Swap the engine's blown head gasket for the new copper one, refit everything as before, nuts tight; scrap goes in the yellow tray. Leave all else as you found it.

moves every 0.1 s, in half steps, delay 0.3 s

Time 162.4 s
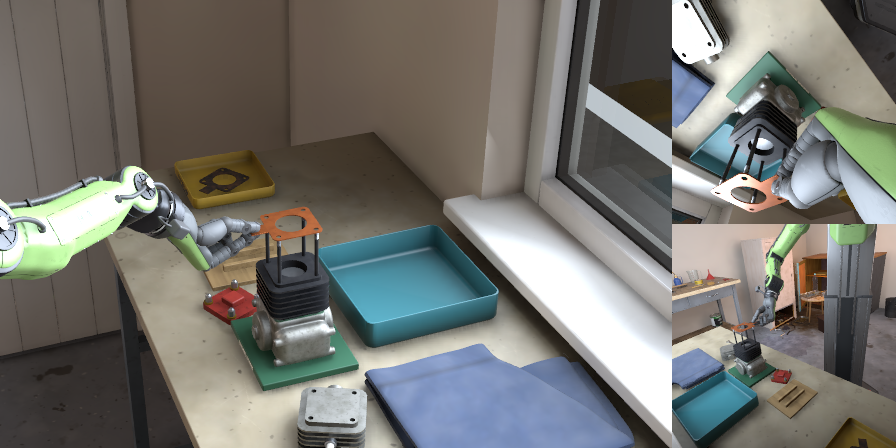C531 R473704582582506557485598511000t515541624i517550625m507545563r490544555e407654492

R499508502
R498508501
R500508500
R500510500502500499500
R501512502
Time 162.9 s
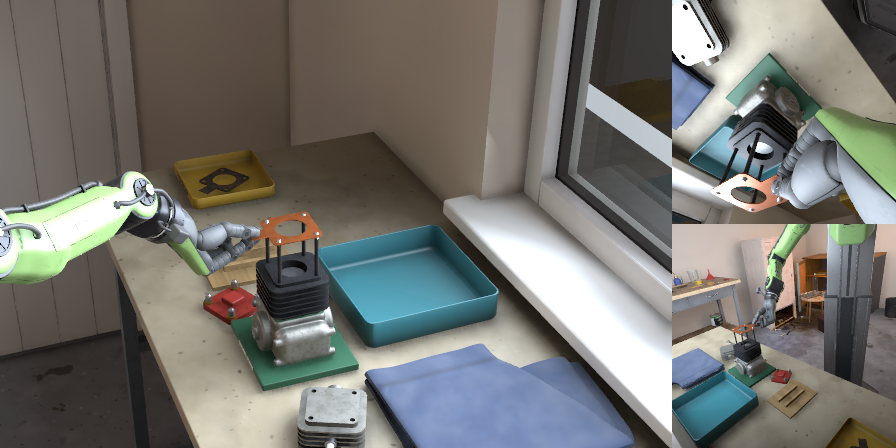C531 R473706582582506557486598511000t515541624i517550625m507545563r490544555e405656493

R501518502
R500524500499500498500
R500530500
R500536500
R498536501
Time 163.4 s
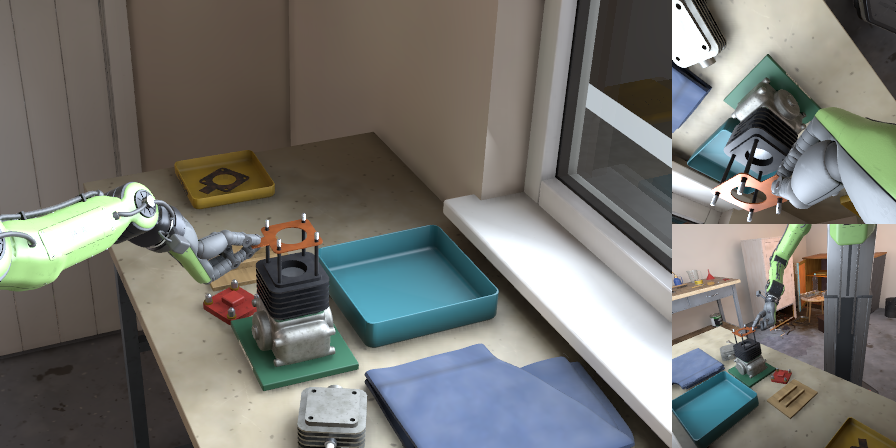C531 R473710582582505557486598511000t515541624i517550625m507545563r490544555e402658495

R498536501499500498500
R498532501
R498526501
R500520500
R499514498
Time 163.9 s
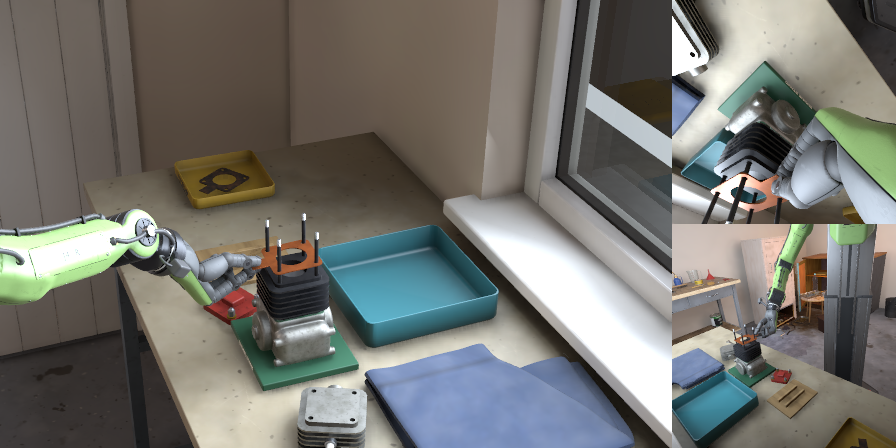C531 R473719582582504557488599511000t515541624i517550625m507545563r490544555e397664500

hold
R499504498
R500502500
hold
Rt506525489i505475487
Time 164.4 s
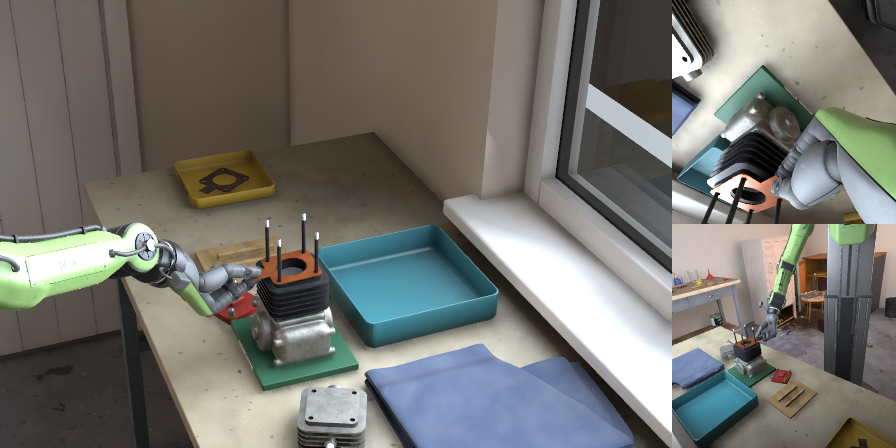C531 R473723582582504557488599511000t515540624i517550625m507545563r490544555e394667502

Rt502509497i501491496
Rt500499500i500501500
Rt500498500i500502500
Rt500497500i500503500
Rt501497500i500504500
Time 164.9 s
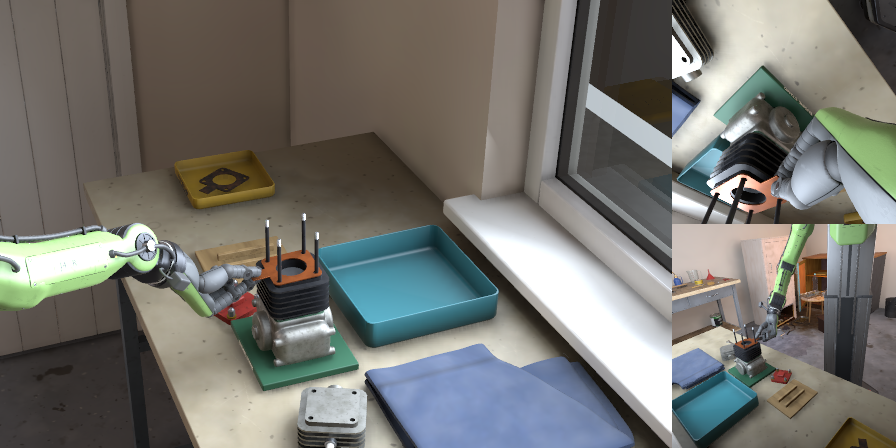C531 R473723582582504557488599511000t515540624i517550625m507545563r490544555e394667502

Rt501492500i499510500m500498503r500498504
Rt500493500m500499507r500497506
Rt500497500m500500506r500498507
Rm500500503r500499506
Ri499501500m500500502r500500504
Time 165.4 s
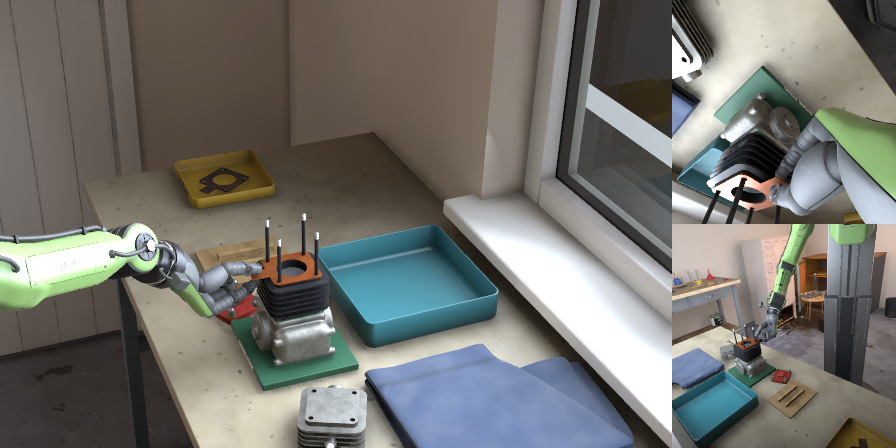C531 R473723582582504557488599511003t516532624i516558625m507544565r490542558e394667502

Rm500500502r500500503
Rm499501503
Rm499500502
Rm500500502
R498500499m500500502
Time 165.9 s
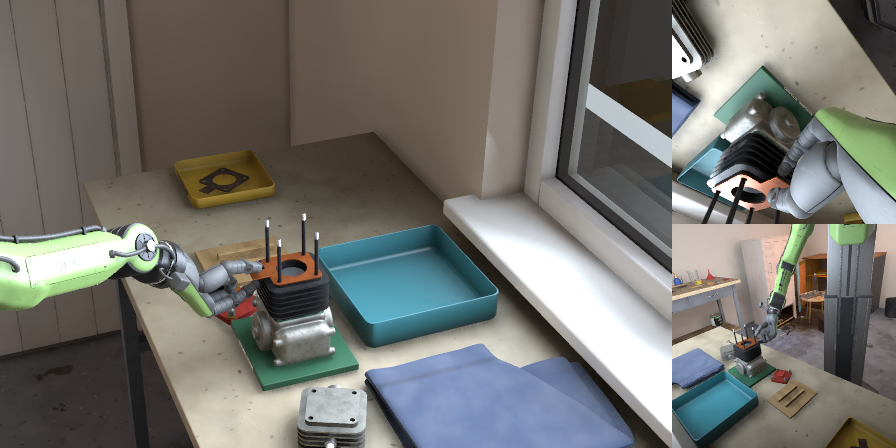C531 R473723582582504557488599511007t515531624i515562625m507544571r490541565e394667502

R488498493m500500502
R476494488500500506500
R472480489501510512500
R476462496506522521500
R489442507516542529500
R500428515528560534500
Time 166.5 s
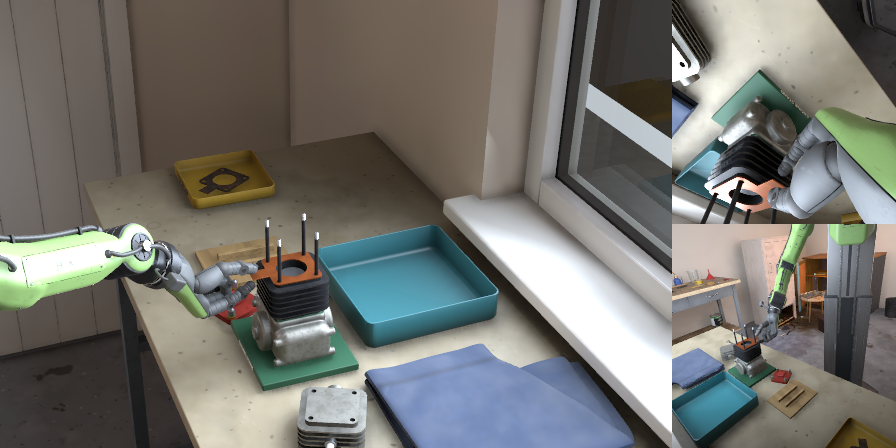C531 R471723581582505557487599511007t515531624i515563625m506544574r490541566e394665500

R502422516536570534500
R499426513540574533500
R500436508543576530500
R504446507547576527500
R509456512550576526500
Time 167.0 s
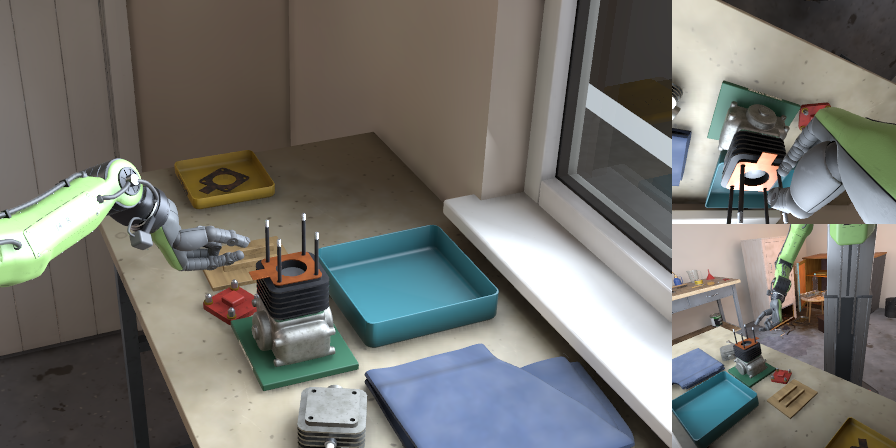C531 R468708580595522522471588538007t515531624i515563625m506543574r490541566e397664500

R515466517552576523500
R519474526554574523500
R523478533555574520500
R525478539557572520500
R526478543557570520500
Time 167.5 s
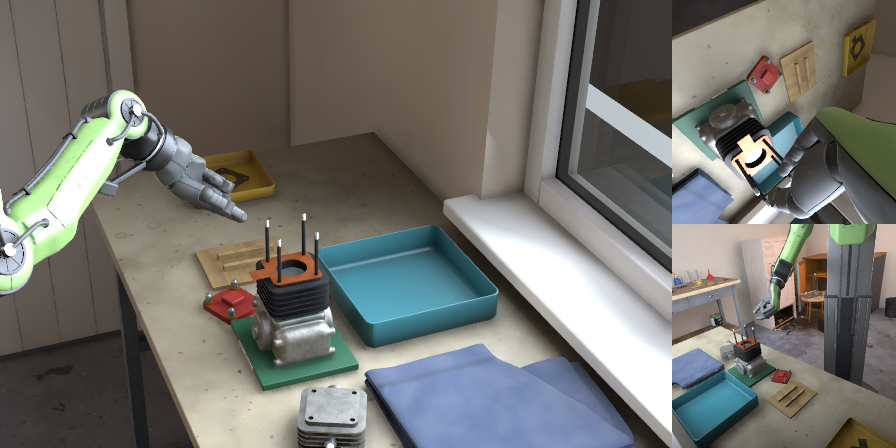C531 R469696581584548473495555583007t515531624i515563625m506543574r490541566e405670510

R524476541553566519500
R521476540548558516500
R515480533539544512500
R511484524527530507500
R505490511516516504500
